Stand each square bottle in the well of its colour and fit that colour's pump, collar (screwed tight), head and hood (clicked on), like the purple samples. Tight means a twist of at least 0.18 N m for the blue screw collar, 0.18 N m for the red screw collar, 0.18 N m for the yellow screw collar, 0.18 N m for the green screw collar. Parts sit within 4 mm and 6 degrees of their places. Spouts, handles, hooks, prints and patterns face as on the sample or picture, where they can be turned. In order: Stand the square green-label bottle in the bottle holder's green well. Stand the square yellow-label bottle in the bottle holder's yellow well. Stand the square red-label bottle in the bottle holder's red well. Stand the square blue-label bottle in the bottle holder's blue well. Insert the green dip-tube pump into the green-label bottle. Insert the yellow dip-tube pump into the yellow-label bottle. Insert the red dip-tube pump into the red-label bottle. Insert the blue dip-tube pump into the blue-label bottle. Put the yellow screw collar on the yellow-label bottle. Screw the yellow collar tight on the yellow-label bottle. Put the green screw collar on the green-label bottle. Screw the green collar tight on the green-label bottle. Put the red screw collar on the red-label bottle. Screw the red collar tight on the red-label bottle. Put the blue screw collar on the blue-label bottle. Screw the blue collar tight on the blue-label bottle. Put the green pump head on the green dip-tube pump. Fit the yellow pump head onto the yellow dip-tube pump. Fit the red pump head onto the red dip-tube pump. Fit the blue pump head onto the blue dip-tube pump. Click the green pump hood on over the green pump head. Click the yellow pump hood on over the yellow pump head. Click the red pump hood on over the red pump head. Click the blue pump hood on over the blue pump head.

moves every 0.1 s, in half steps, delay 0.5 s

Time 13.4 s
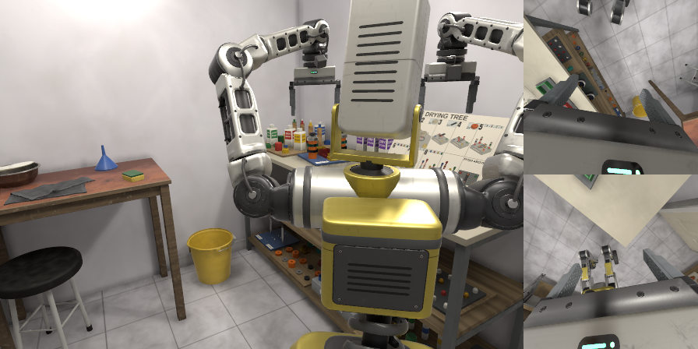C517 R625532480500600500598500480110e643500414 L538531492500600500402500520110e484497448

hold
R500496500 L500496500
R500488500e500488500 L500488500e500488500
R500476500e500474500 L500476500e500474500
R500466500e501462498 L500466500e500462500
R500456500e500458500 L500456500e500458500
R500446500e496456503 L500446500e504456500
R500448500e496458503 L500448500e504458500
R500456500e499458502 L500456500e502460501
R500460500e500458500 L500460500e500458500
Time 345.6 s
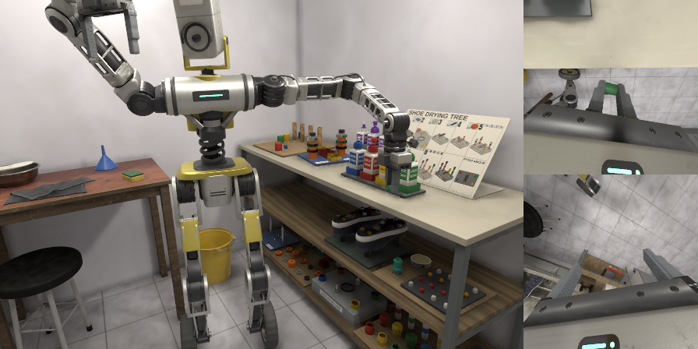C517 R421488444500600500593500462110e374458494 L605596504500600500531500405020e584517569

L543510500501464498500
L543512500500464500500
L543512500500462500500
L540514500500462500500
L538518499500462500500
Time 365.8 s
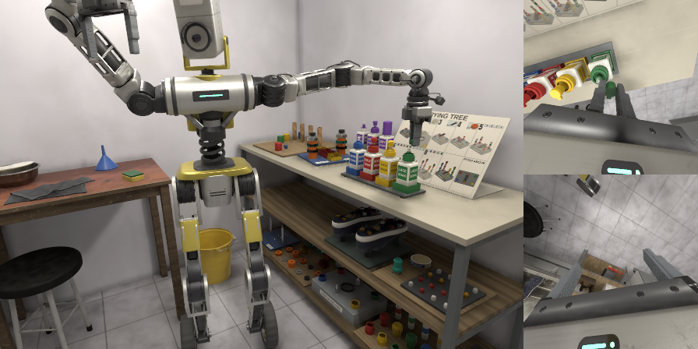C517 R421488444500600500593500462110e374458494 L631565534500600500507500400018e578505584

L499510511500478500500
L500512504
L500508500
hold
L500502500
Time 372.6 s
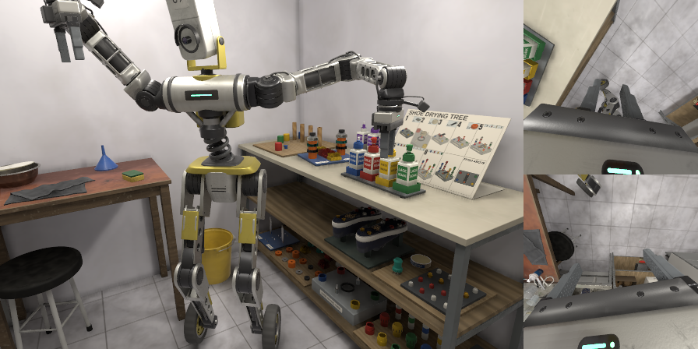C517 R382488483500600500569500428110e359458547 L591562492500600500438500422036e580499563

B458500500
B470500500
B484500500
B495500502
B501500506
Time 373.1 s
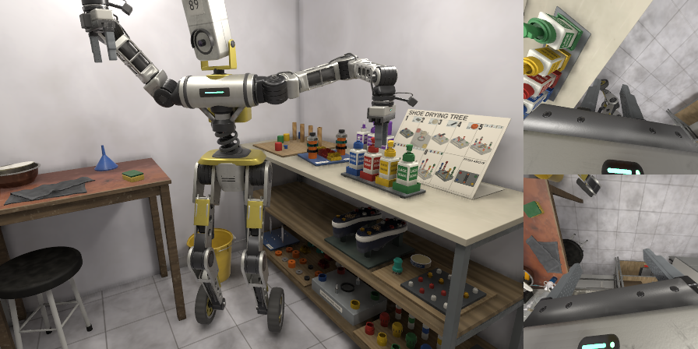C517 R388488515500600500569500428110e366458579 L598562524500600499438500422036e586499594

B502500513
B500500520
R502500501 B499500527
L501500503 B499500534
B500500540
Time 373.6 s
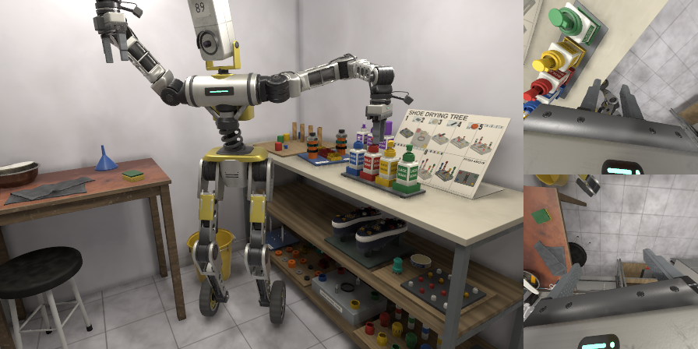C517 R390488523500600500570500428110e367458587 L600562532500600500438500421036e588499603

R501500498 L502500501 B500500546
B500500552
B500500558
B500500563
L500500500502498501500 B500500567
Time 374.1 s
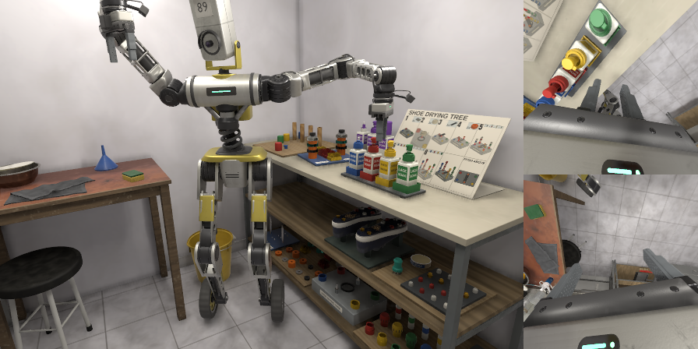C517 R400488514500600500577500436110e371458576 L607562547500600500447500415036e588499617

B500500571
R502500501 L499500502500500500500 B500500575
B500500578
B500500581
B500500583
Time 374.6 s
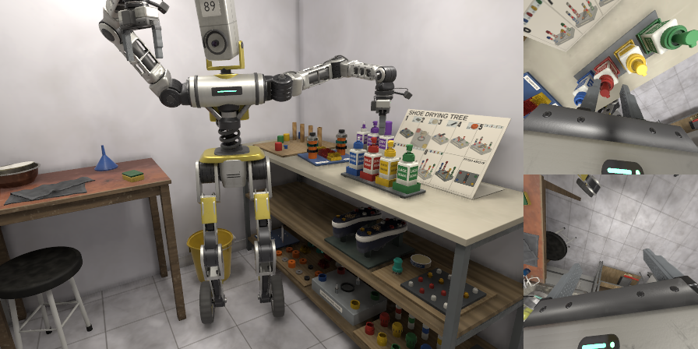C517 R423488503500600500589500455110e381458556 L618562580500600500467500405036e584499643

R501500498 B500500585
B500500586
B500500587
B500500586
B500500585
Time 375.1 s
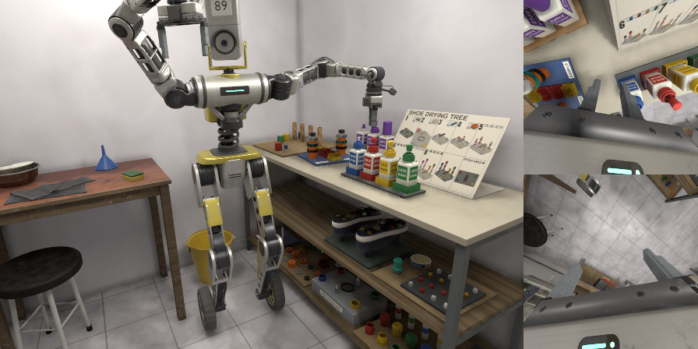C517 R456488495500600500598500482110e400458534 L620562626500600500496500400036e569499676

B500500584
B500500582
B500500580
B500500577
B500500574
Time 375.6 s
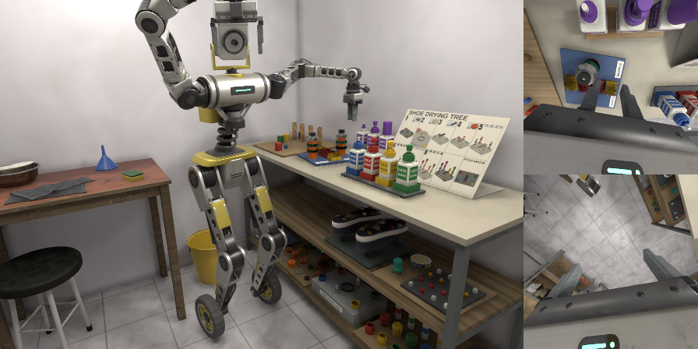C517 R493488498500600500599500514110e428458518 L608562674500600500528500404036e543499706

B500500569
B500500565
R498500499 B500500560
B500500555
B500500549
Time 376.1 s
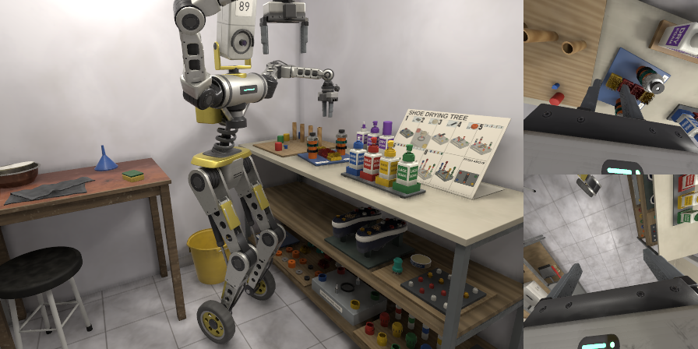C517 R525488511500600500591500542110e457458511 L583562713500600500555500416036e512499725

L503500499 B500500544
B500500537
B500500531
R498500499 B500500524
B500500517
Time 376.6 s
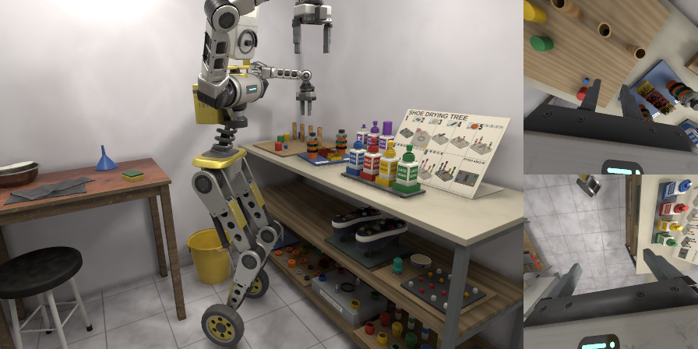C517 R545488527500600500579500561110e478458512 L558562736500600500571500430036e487499732

R499500497 L501500498 B500500510
hold
hold
L494516490500510500500
L487532482500522500500
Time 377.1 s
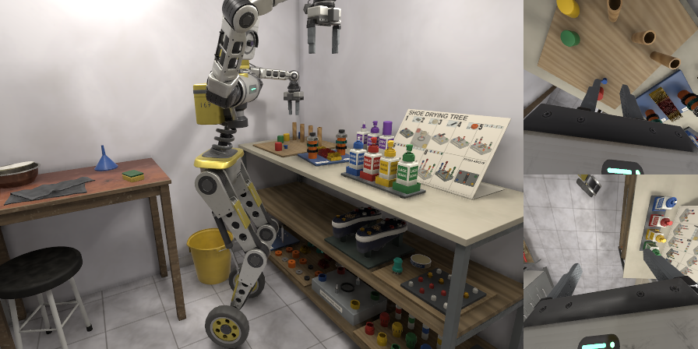C517 R553488536500600500572500569110e489458514 L545562745500600500578500438036e474499734

L482544477500530500500
L481548475500534500500
L482550473500534500500
L482548473500534500500
L480550474500534500500
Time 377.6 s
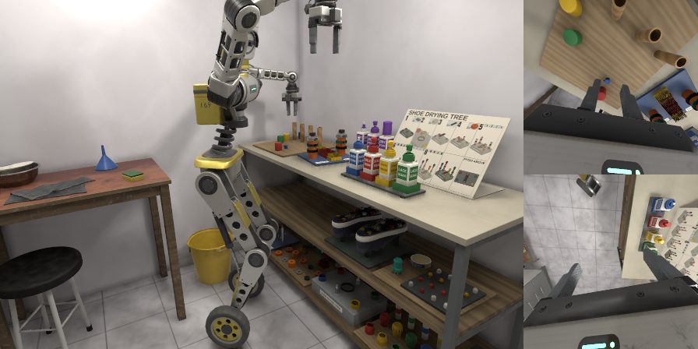C517 R553488536500600500572500569110e489458514 L543565744500600500574500433036e472499734

L478550473500534500500
L481552475500534500500e499508502
L485552477500534500500
L489554481500534500500
L489556486500532500500
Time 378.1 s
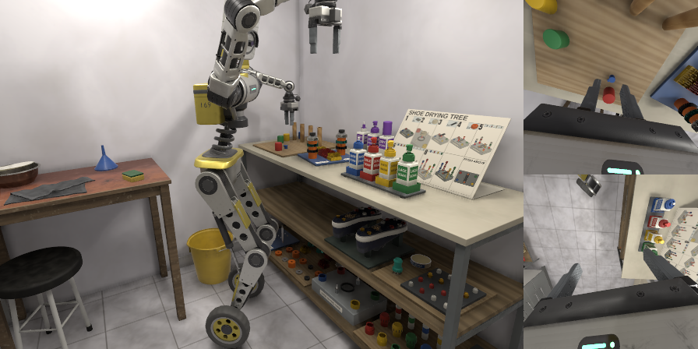C517 R554488536500600500572500569110e489458514 L538579737500600500550500413036e470499733

L493552492500526500500
L496544495500516500500
L500530500500508500500
L500518500
L500508500
